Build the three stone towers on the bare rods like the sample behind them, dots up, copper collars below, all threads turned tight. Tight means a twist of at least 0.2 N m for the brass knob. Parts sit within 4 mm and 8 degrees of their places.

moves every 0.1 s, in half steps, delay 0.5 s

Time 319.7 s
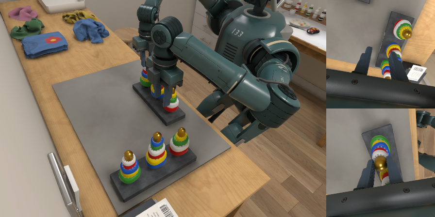C544 R490635460500600499592500540025e518556525 L505615377500600500558500418035e567584343

R502500499500394500500
R500500500500386500500
R499500498500386500500
R500500500500384500500e485524515
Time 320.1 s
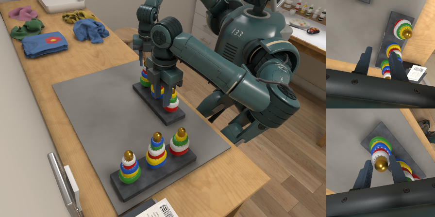C544 R490636460500600499599500511035e520553522 L505615377500600500558500418035e567585343

R500500500498384501500
R500500500497386499500
R500500500499386498500
R499500498500384500500
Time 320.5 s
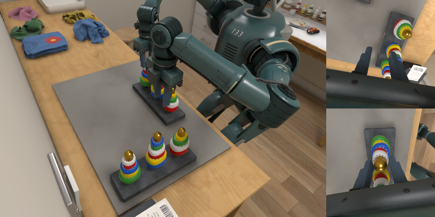C544 R490636460500600500563500577035e516559526 L505615377500600500558500418035e567584343

R499500498498384501500e490520507
R500500500498384501500
R500498500500386500500
R500500500500386500500
